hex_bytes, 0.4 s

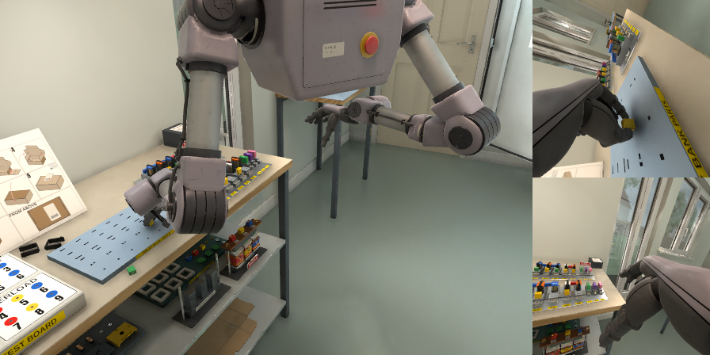R 154 444 1249, -56 81 19, -31 -42 86, 96, tips 15 -12 123, 26 105 124, 5 106 125, -16 106 122, -40 102 103. L -364 618 1015, -48 82 31, -34 15 -93, 6, tips 15 -27 125, 21 -55 125, 5 -39 105, -11 -40 66, -27 -38 60. Base. Camera 655, -1 44 90, 100 3 0

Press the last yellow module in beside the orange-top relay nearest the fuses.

800800800800800800000800800800800800800800800800800800800800800800800800800800800800FFF8207697C97FB8507D28007DF857800800800800800800800800800
